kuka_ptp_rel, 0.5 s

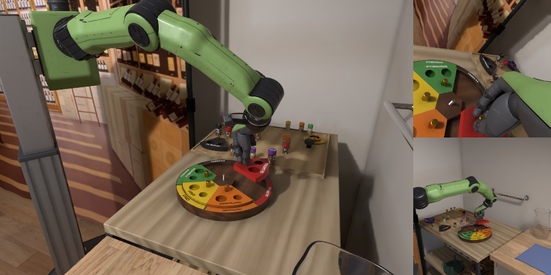R joints -59 109 54 71 46, 376 -575 113, 8 -3 -100, 34 94 0, 3, tips 15 37 124, 24 53 125, 6 56 125, -10 43 56. Torso joints 766. Base. Camera -42 -1064 444, 48 79 -38, 85 -53 -2

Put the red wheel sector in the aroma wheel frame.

PTP_REL {A1 0.38, A2 0.09, A3 -0.14, A4 0.42, A5 0.26}
GRIP(0.0)
SET_index({index_x -0.4, index_y 0.8, index_z 1.4})
SET_middle({middle_x 0.1, middle_y -1.1, middle_z -0.2})
SET_torso({t1 -32.8})
